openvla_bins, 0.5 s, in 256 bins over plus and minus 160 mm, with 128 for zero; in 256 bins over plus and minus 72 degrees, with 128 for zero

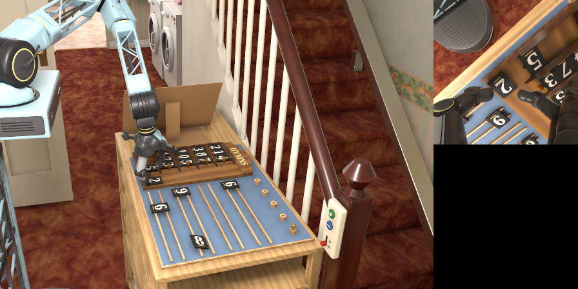R -225 100 1695, 4 82 57, 42 -53 73, 43, tips 0 -34 158, 30 123 159, 0 32 160, -30 125 157. Camera 936, 3 -89 -46

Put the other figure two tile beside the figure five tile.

128 133 132 133 68 97 72 128 128 128 128 128 128 128 128 128 128 128 128
